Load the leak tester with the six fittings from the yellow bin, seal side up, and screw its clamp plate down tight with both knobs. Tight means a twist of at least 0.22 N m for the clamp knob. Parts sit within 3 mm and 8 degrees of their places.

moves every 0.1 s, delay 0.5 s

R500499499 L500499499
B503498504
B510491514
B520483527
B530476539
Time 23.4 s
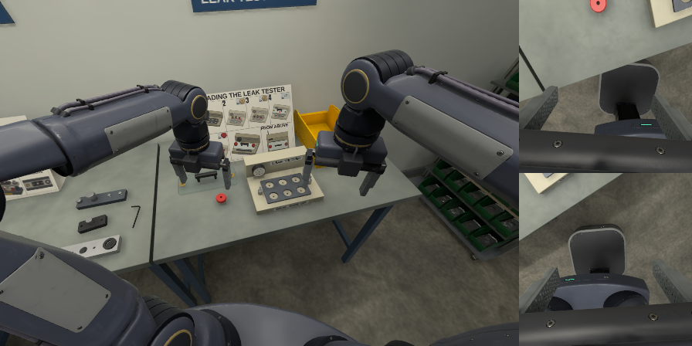C547 R540592324500600500599500483110e576535254 L465611343500600500599500483110e430537274

B539470550
B545466558
B549463564
B549462564
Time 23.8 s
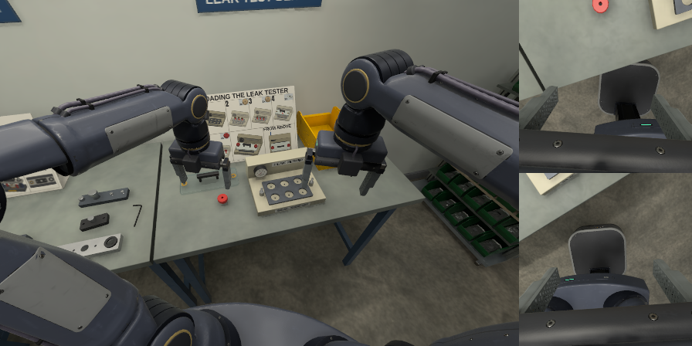C547 R540592324500600500599500483110e576535253 L465611343500600500599500483110e430537275

B547464561
R498499497 B545466559
B537472549
B530476540
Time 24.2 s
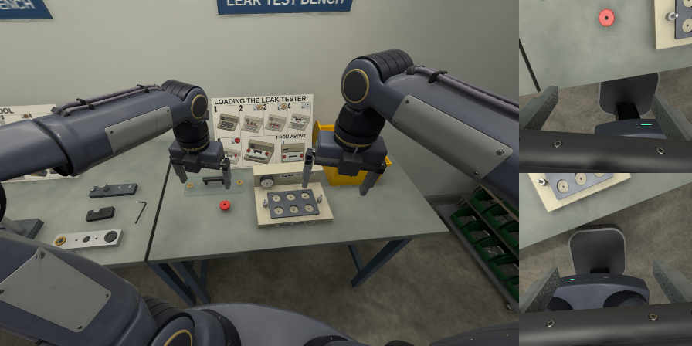C547 R540592324500600500599500483110e574535250 L465611343500600500599500483110e428537275

B521483528
B510491514
hold
hold
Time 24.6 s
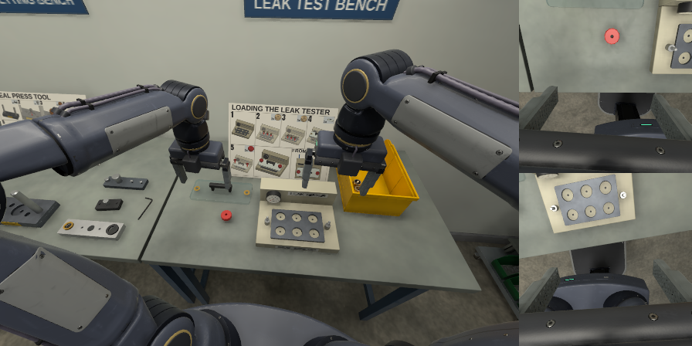C548 R540593323500600500599500483110e573535251 L465611343500600500599500483110e428537274

L499500499
hold
hold
hold
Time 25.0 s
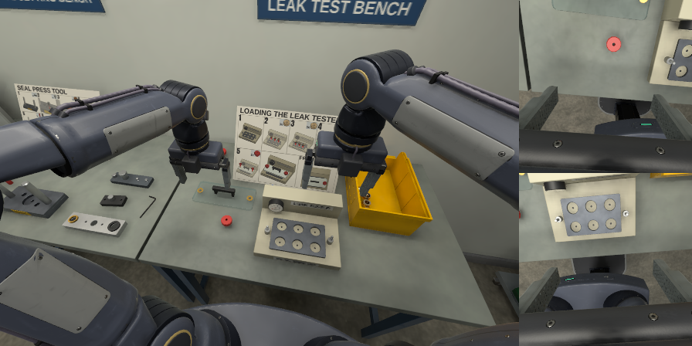C548 R540593323500600500599500483110e575535253 L465611342500600500599500483110e429537273

hold
R515508507500500500480 L502505500500504500460
R531517517 L504512501500508500460
R541522522 L506518502500511500460
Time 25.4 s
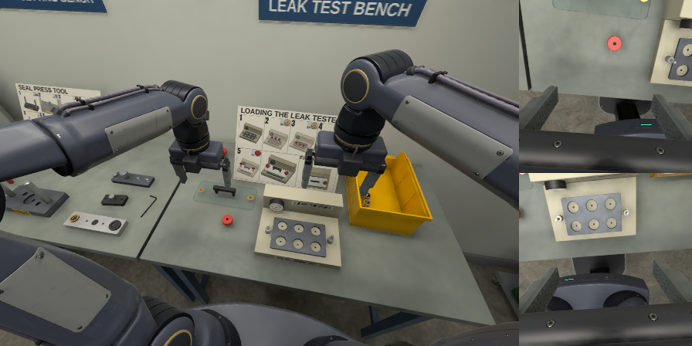C547 R540592324500600500599500483110e576535254 L465611343500600500599500483110e430537274

R543523523500501500500 L507521502500513500500
R543523523 L507522501501514500460
R544524524 L506521501501514500460
R544524524 L505518502500512500466
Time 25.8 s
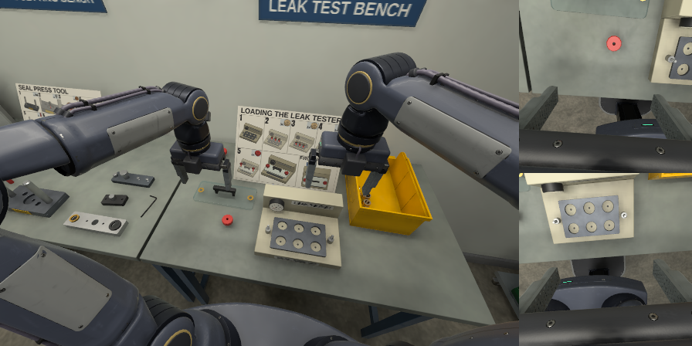C547 R544595326500600500599500483110e576535255 L466613343500600500598500479110e430537275

R544525524 L505515501500510500500
R544525524501501500500 L503508500
R543523523 L501501499501502500500
R543523523
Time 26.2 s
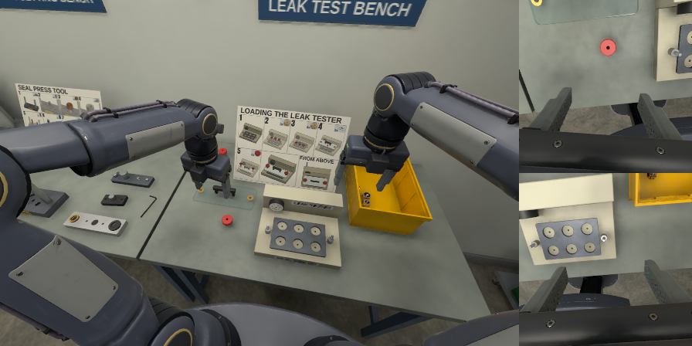C547 R563605336500600499598500482090e577537259 L468622344500600500592500460071e432537279

R543523524501501499500 L500499499500500500500
R540522522
R535519519
R519510511
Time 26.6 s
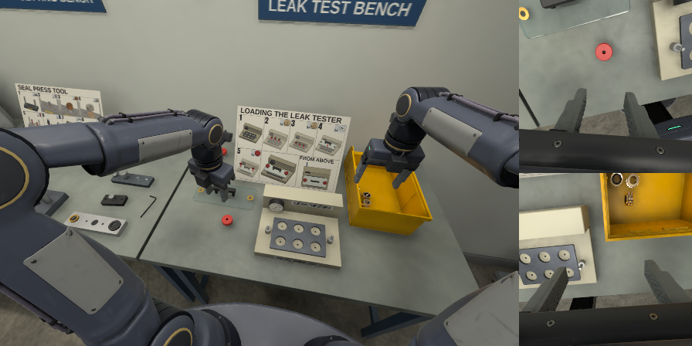C547 R582616347499600499598501481090e580540269 L470628345500600500587500450044e433538283

R505502503
R499499499
hold
hold
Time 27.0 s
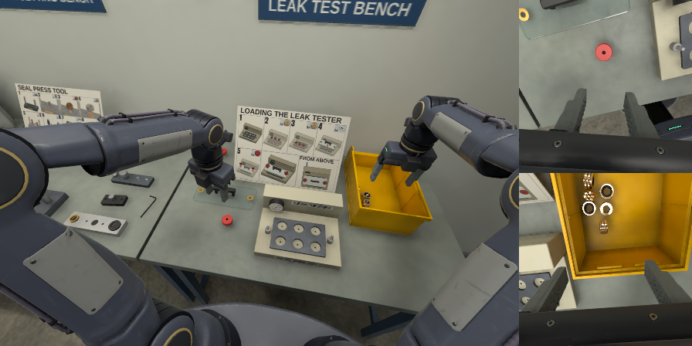C547 R600627357500600500598500480090e584547282 L470627345500600500586500450044e433538283

hold
L499499499
R498498498 L499499498
hold
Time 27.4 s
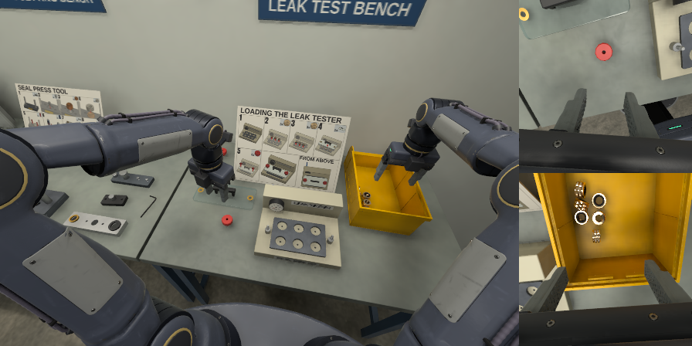C547 R604628359500600500598500480090e586550285 L470627345500600500586500450044e433537283

hold
hold
R502508508500510500460
R503518517500520500460
R504525523500525500460
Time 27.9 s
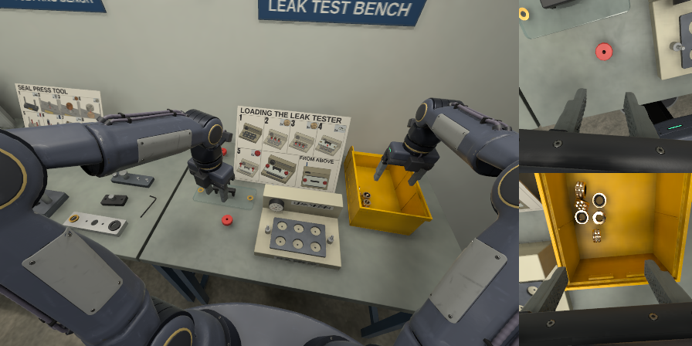C547 R603628359500600500598500480090e585550285 L470627345500600500586500450044e433537283

R505525524500528500500
R505525524500529500463
R505526524501528500500
R505524522501526500500
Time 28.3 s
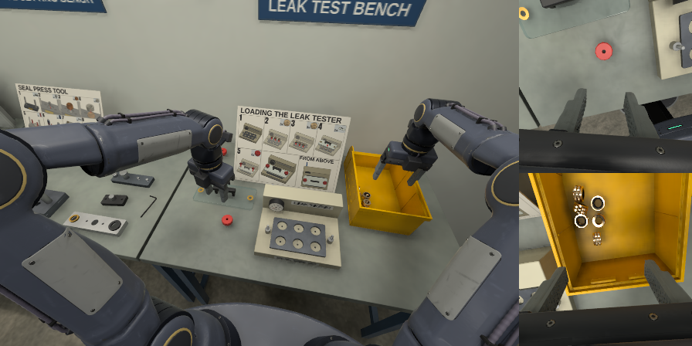C547 R604630362500600500596500470090e585551287 L470627345500600500586500450044e433537283

R503520518500522500500
R502512510500513500500
R500503503
R500499499501501500500
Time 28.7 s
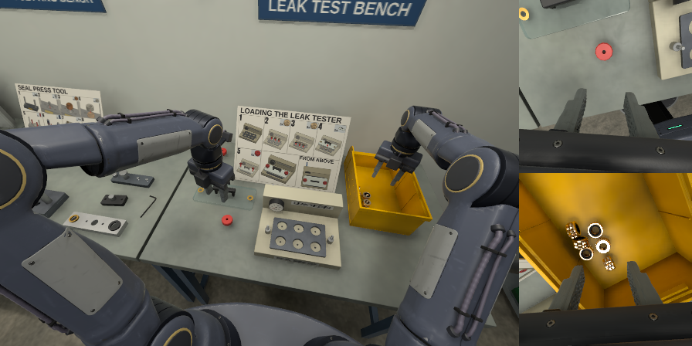C547 R606642373500600499575500434050e584560299 L470627344500600500586500450044e433537282

hold
R500499499
hold
hold
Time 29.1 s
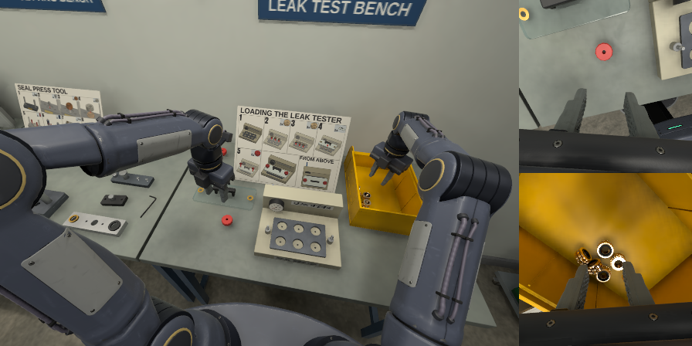C548 R607649379499600499555500417040e583570307 L470627344500600500586500450044e433537282

hold
R500517498
R500534498500499499500
R499538499
R499528499
R499520499
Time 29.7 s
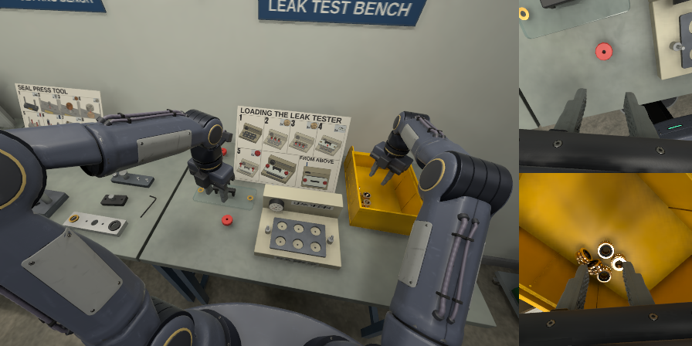C547 R607649379499600500555500417040e583570307 L470627344500600500586500450044e433537282

R500515499
R500513499
R500513498
R500511499
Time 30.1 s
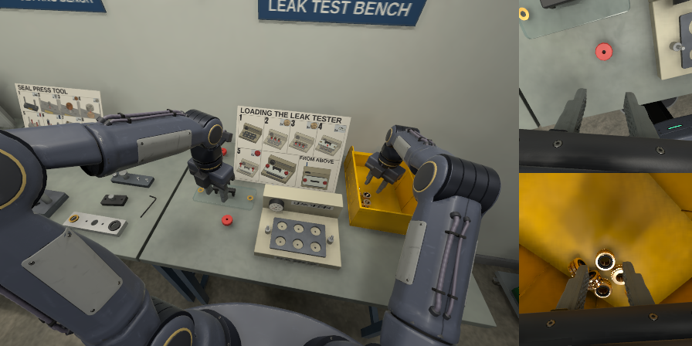C548 R607662379500600499556499417040e584574310 L470627344500600500586500450044e433537282

R499510499
R499506499
hold
hold
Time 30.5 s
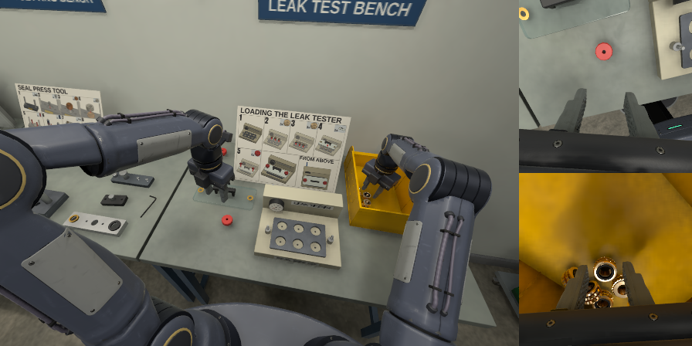C547 R607670379500600500556500417040e584577311 L470627344500600500586500450044e433537282

R500499500501500500461
hold
hold
hold
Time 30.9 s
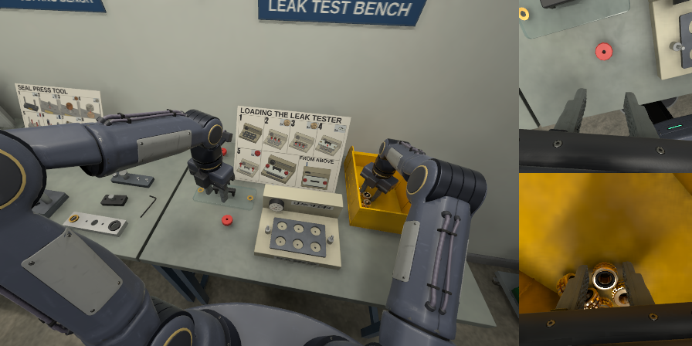C548 R607673379500600500556500417040e585579312 L470627344500600500586500450044e433537282

hold
hold
R499498499
R499491499
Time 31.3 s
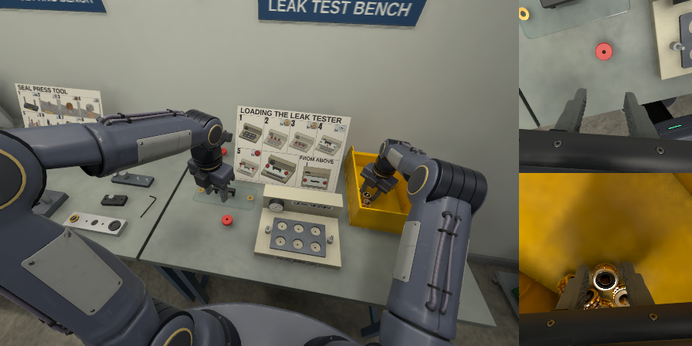C547 R607673379500600500556500417040e585579312 L470627344500600500586500450044e433537282

R500482499
R500471499
R500461499
R499453499
R499454498
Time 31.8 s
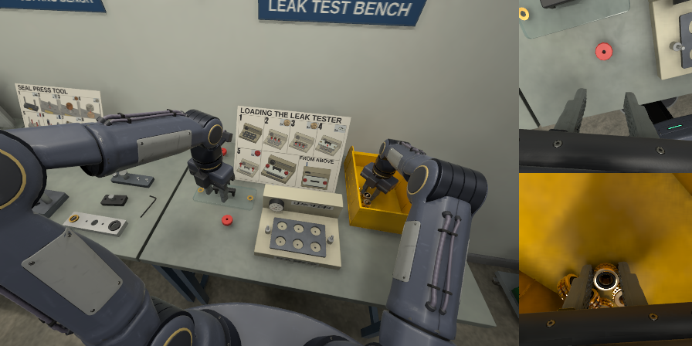C548 R607673379500600500556500417030e585579312 L470627344500600500586500450044e433537282

R500469499
R500489499
hold
hold
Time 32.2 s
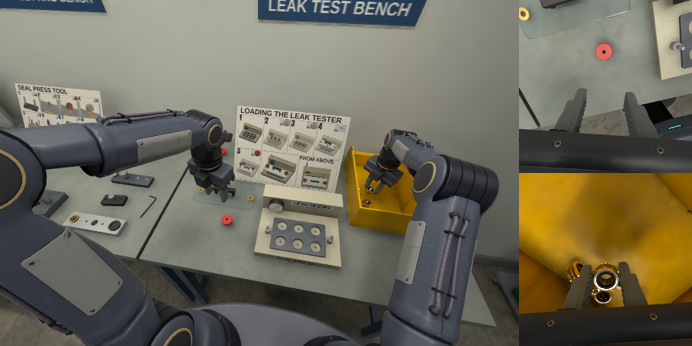C548 R607662379500600501556500417030e584573309 L470627344500600500586500450044e433537282

R494480496499499500500
R485464492499498499500
R467466486499497499500
R452482480499495500500
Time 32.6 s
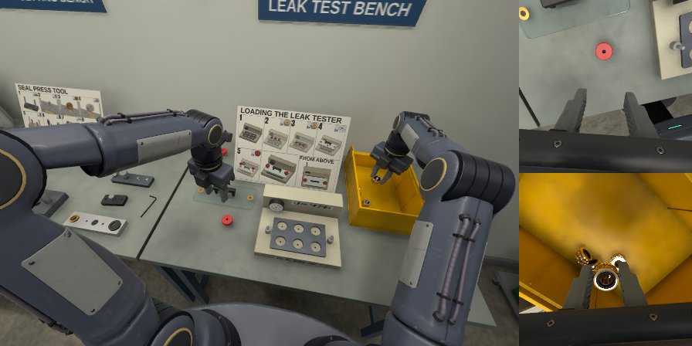C547 R607649379500600500556500417030e583569307 L470627344500600500586500450044e433537282

R444491477499493500500
R444497476499493501500
R444499476499494501500
R444499476500494500500
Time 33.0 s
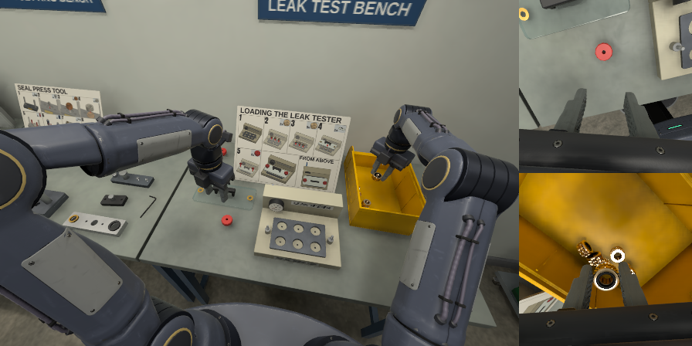C548 R604641378501600500557499418030e581565304 L470627344500600500586500450044e432537282

R443499476500493500500
R443499476500493501500
R445499476500494501500
R444499476499494500500
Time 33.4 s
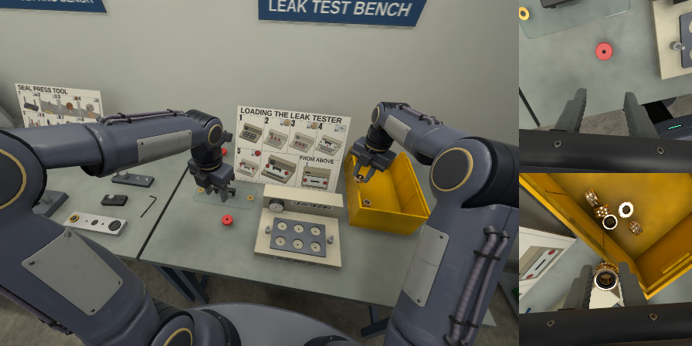C547 R582637369501600499564498423030e573553296 L470627344500600500586500450044e433537282

R444500476499493500500
R444504476500493501500
R449515478500494501500
R458528482500495500500
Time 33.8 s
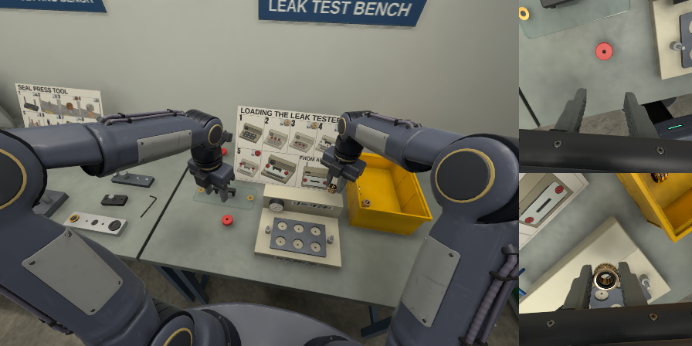C547 R557637359501600499571499430030e565546288 L470627345500600500586500450044e433537283

R476542489
R491549495500499501500
R500543499
R502530499
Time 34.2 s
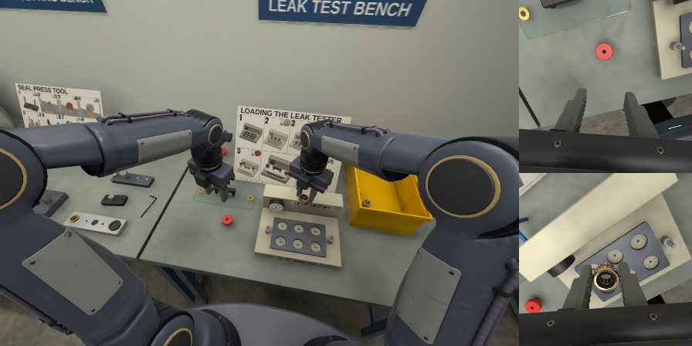C547 R533638349501600498578498437030e557543285 L470627345500600500586500450044e433537283

R502515499
R501504499
hold
hold
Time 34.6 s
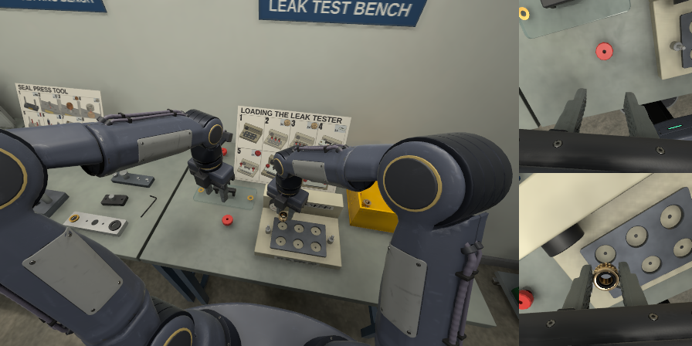C547 R521655344501600498581498441030e549547291 L470627345500600500586500450044e433537283

hold
R501499499
R502499499
hold
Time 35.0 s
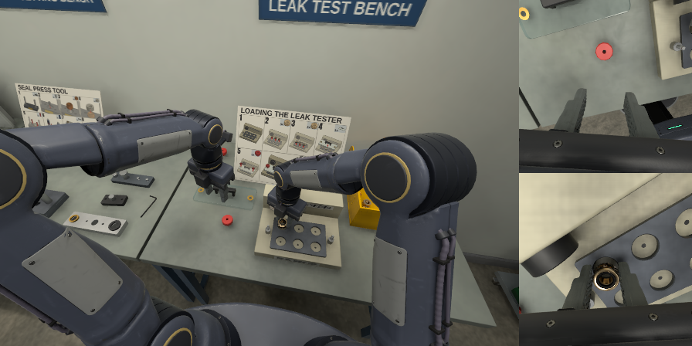C547 R521663344500600498581499441030e548550295 L470627345500600500586500450044e433537283

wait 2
R500501499
R500504499
R500506499
R500506499
R500505499
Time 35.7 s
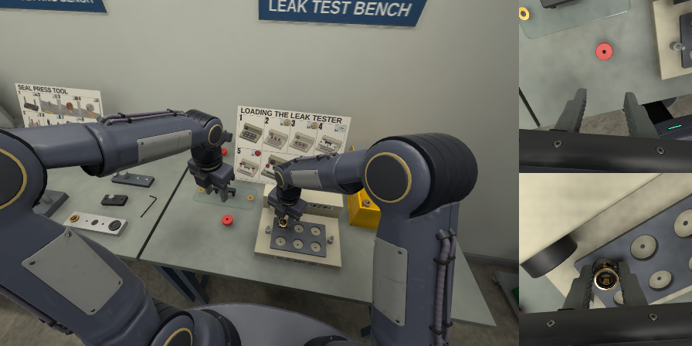C547 R521663344500600498581499441030e548550295 L470627345500600500586500450044e433537283

R500504499
hold
hold
hold
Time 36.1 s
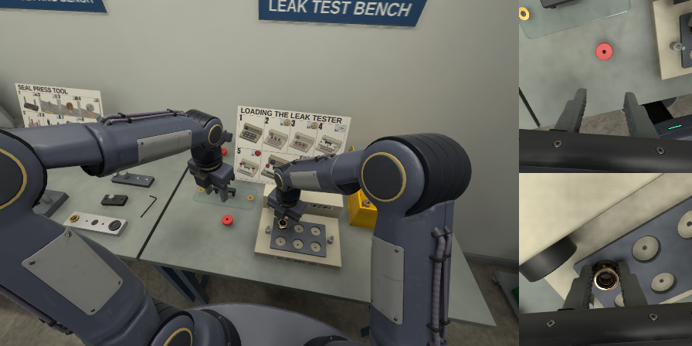C547 R521665344500600498581499441030e547551296 L470627345500600500586500450044e433537283

R500499499500500500514
R500499499500500500509
hold
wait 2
R501500499
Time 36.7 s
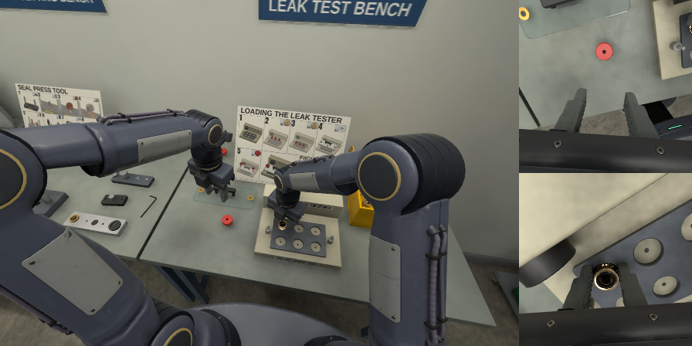C547 R521666344500600498581499441030e547551297 L470627345500600500586500450044e433537282

R501494499
R501485498
R500471499
R500458499
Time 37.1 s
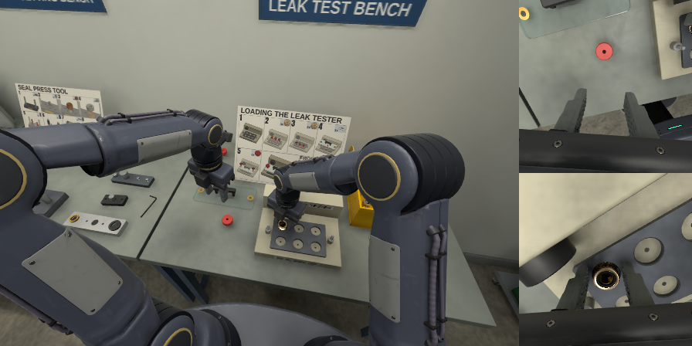C547 R521666344501600498581498441039e547551297 L470627345500600500586500450044e433537283

R501448499
R502444499
R512446501500498501496
R528453504502496502500
R543468506503494502500
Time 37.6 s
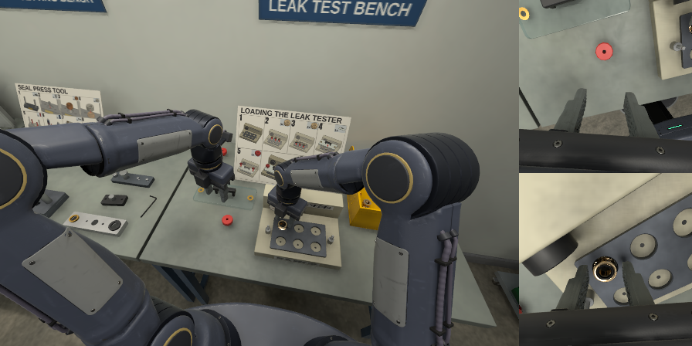C547 R521660344500600498581499441039e548549294 L470627345500600500586500450044e433537282

R552485507503493503500
R557494508504492503500
R559498508504492503500
R560499508504492503500
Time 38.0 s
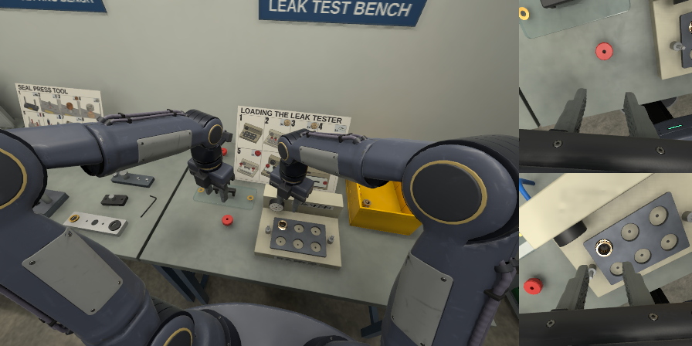C547 R523637344500600499581499442039e554542283 L470627345500600500586500450044e433537283

R558499508505492503500
R557499508505492503500
R559499508505492502500
R557501508505492502500
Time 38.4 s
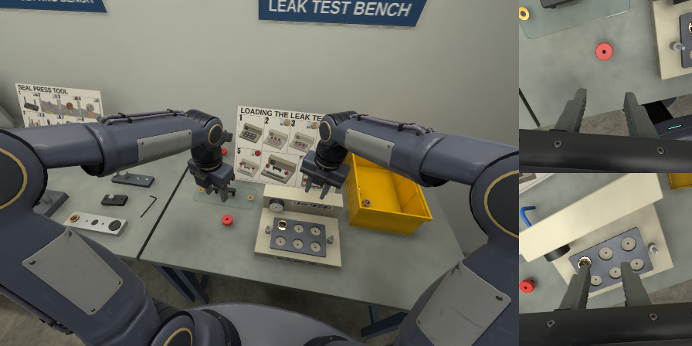C547 R544628348495600504587506451035e567539276 L470627345500600500586500450044e433537283

R557503508505492502500
R552513507504493502500
R543528506504494502500
R530540504503496501500
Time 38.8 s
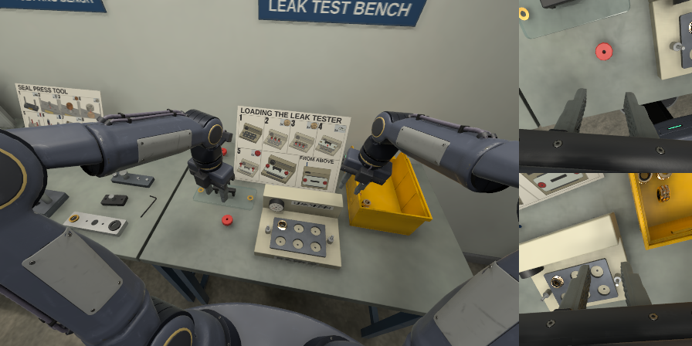C547 R570628352489599509592514462035e578541273 L470627345500600500586500450044e433537283

R515546501502498500500
R503536499
R499517499
R499502499
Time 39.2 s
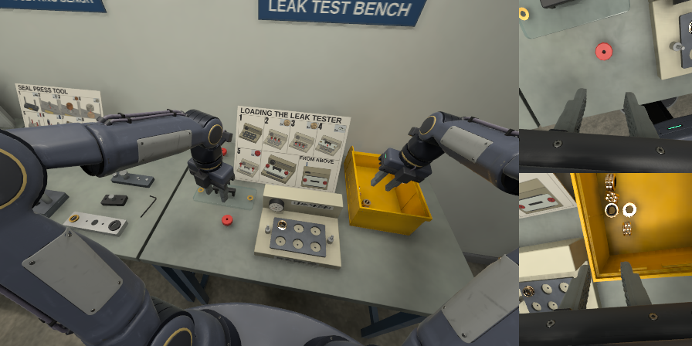C547 R594630356484598514595519474035e586545276 L470627345500600500586500450044e433537283

hold
hold
hold
hold
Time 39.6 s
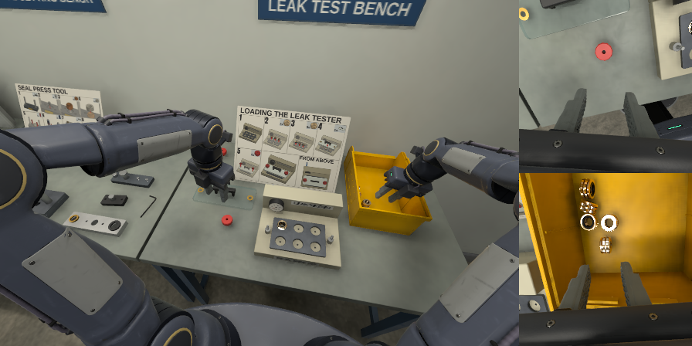C547 R603648357482597516595521479035e592552282 L470627345500600500586500450044e433537282

R499499499
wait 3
R496517503
R493533505
R492537505
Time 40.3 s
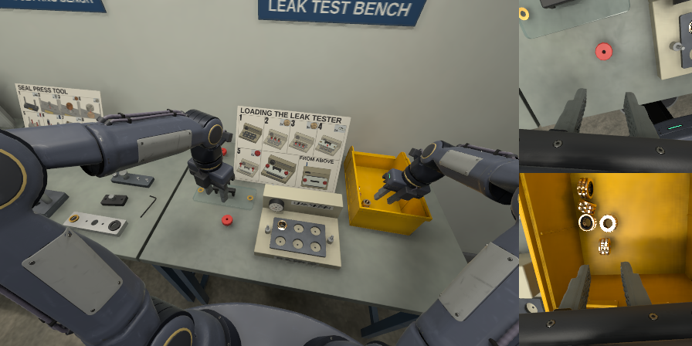C547 R603649357483597517596521479035e592552283 L470627345500600500586500450044e433537283

R494528504
R495520503
R497515502
R498512501
R497511501
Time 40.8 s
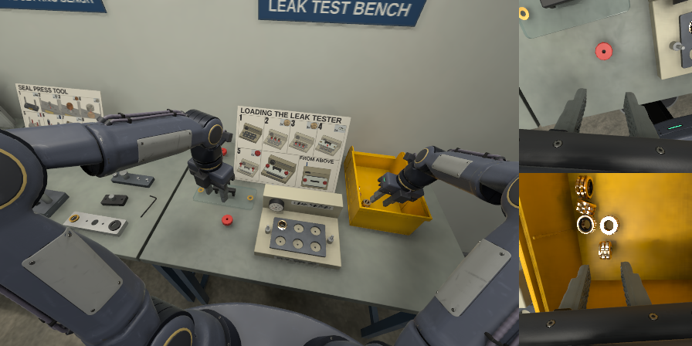C547 R601656358483597516595521479035e593555286 L470627345500600500586500450044e433537283

R497511501
R497511501
R498506500
R499501500
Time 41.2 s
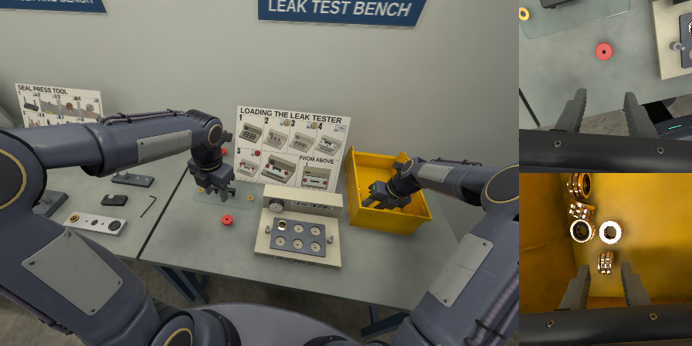C547 R599667360483597517596521479035e593559292 L470627345500600500586500450044e433537282

hold
R500499499500500500465
hold
hold
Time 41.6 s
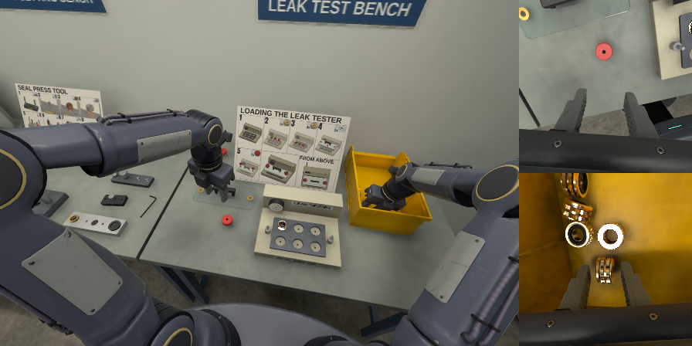C547 R598672361483597517595521479035e594562294 L470627345500600500586500450044e433537282

hold
hold
hold
hold
hold
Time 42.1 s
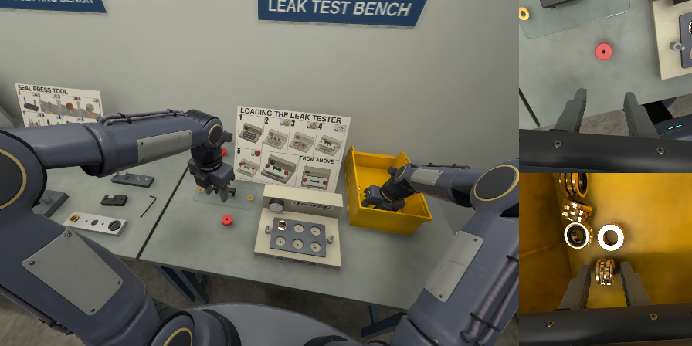C547 R598672361483597517595521479032e594562295 L470627345500600500586500450044e433537282

hold
hold
hold
hold
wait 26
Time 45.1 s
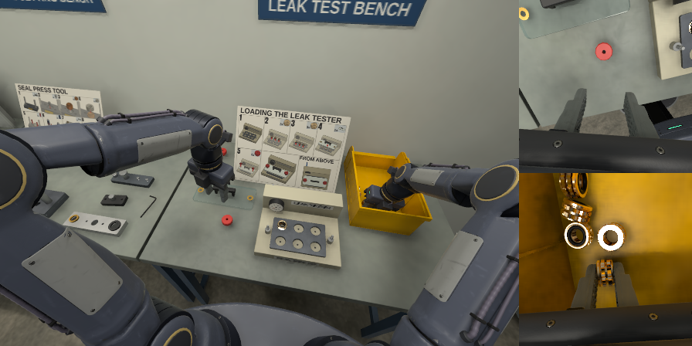C547 R598672361483597517595521479018e594562295 L470627345500600500586500450044e433537282

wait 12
R500496499
R502489498
R504477495
R505466493
R507458492
R508453492
R507461493
R503482496
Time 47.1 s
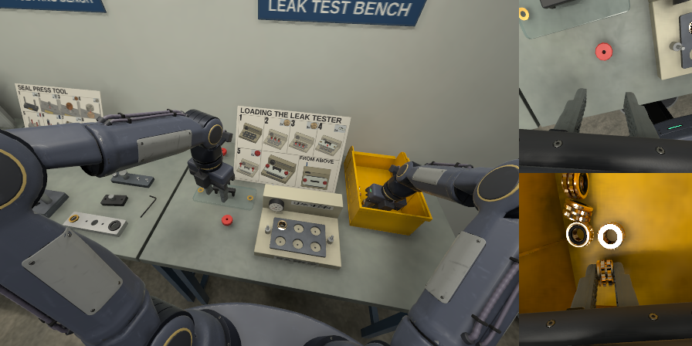C548 R599669360483597517595521479018e594561293 L470627344500600500586500450044e433537282

R500496499
hold
hold
hold
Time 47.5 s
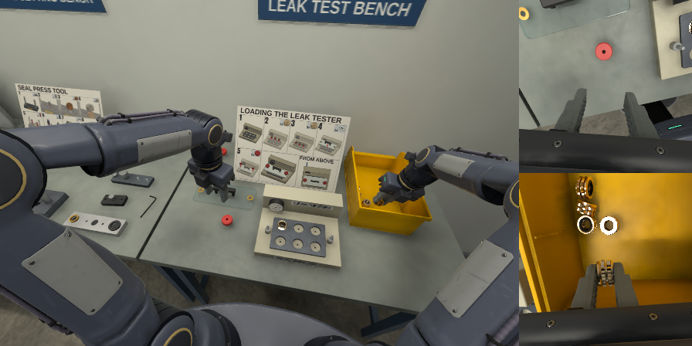C547 R602651357483597517596521479018e592553285 L470627345500600500586500450044e433537283

hold
hold
hold
hold
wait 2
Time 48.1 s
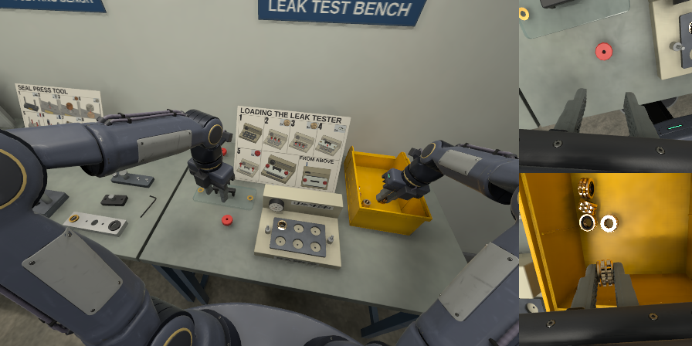C547 R602649357483597517595521479018e592552283 L470627345500600500586500450044e433537283

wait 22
R492484496499498503500 L520498497501507496500
R483469493498496507500 L541496496502514493500
R471465490497493513500 L553495494503518491500
R460471486495490518500 L556495494503520490500
R451479484495488522500 L559495494504521490500
R447488483496488524500 L558494494505520490500
R446493481496488525500 L559494493506520490500
R445494481497488526500 L559494493507520490500
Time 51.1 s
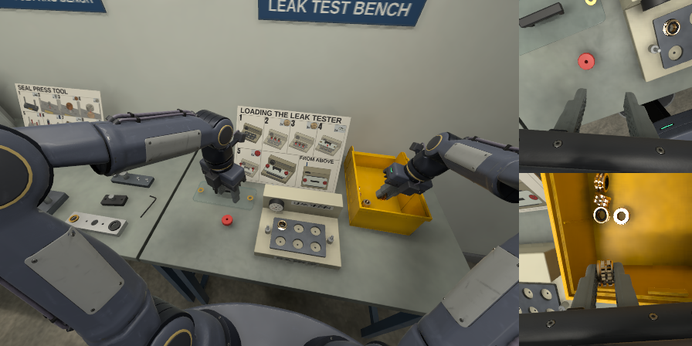C547 R597641355475596514595527482018e591550280 L481626344506600502579496438044e434538284

R446495481498489526500 L558494494508519490500
R448495482499491526500 L556494494508518491500
R452495484499492525500 L553494494508517491500
R460495487500494521500 L545495496508515492500
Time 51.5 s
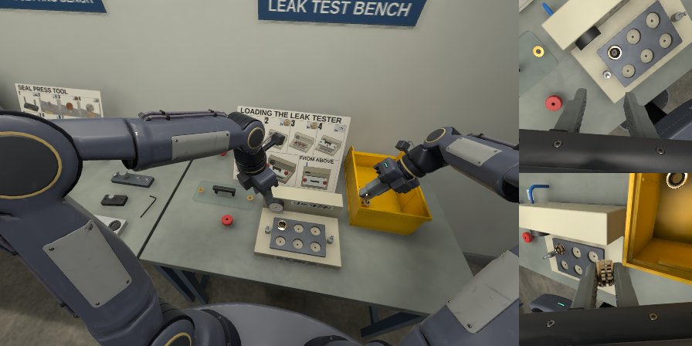C547 R576633349444583501583556495018e593550278 L507624341522598503555491417044e439538290

R476496491500496512500 L526496497505509495500
R491498496500499504500 L508498498502503498500
hold
R499500499
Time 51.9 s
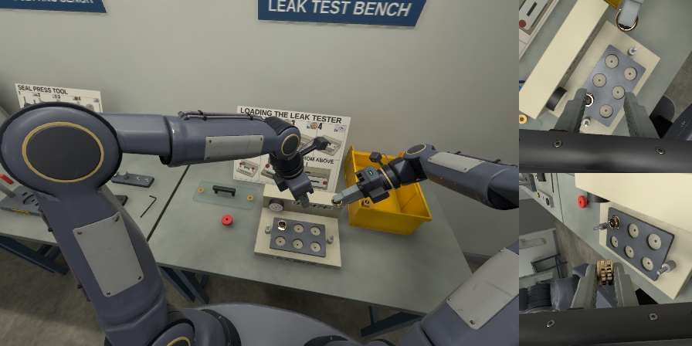C547 R553631341418556489556583504018e597554281 L532622339536593506528495404044e447540297

hold
hold
hold
R499500499 L498499499
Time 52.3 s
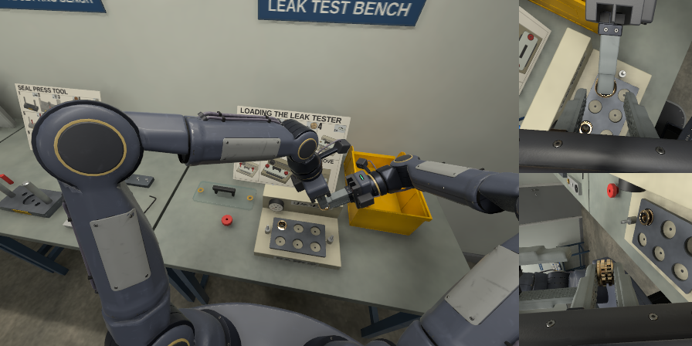C547 R545630338411543485543590506018e599558284 L542621338542591507517500401044e451542300

hold
hold
hold
hold
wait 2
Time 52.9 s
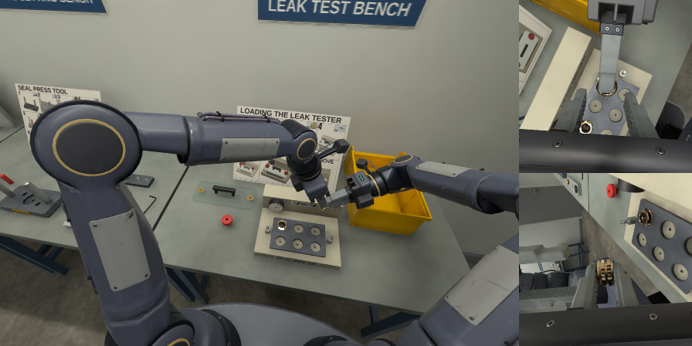C547 R545630338411543485543590506018e599558284 L542621338542590507517500401044e451542300

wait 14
L503507499501500500500
L506514499502499500500
L507516499
L507514500
L505512500501500500500
L503508500
L501504499
hold
